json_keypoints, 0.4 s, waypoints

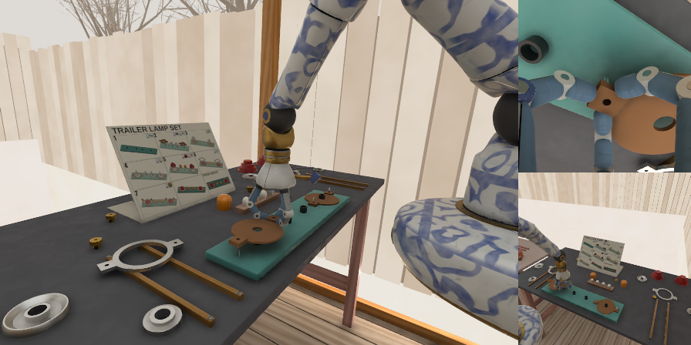R 485 54 48, 0 0 -100, 2 100 0, 22, tips 0 -17 130, 18 8 131, -18 8 131. Base. Camera 180 597 319, 53 -81 -23, -83 -55 3
{"arm": {"points": [485.9, 54.7, 168.3, 485.0, 33.2, 48.4, 485.9, 75.1, 48.2], "thumb": [0.0, -16.7, 130.1], "index": [18.1, 8.2, 131.4], "middle": [-18.3, 8.5, 131.2]}, "base": [0.0, 0.0, 0.000]}

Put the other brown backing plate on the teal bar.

{"arm": {"points": [485.9, 54.4, 158.3, 485.2, 40.5, 38.3, 485.8, 67.6, 38.2], "thumb": [0.0, -9.7, 126.1], "index": [-1.0, 0.3, 117.5], "middle": [1.5, 2.2, 118.2]}}
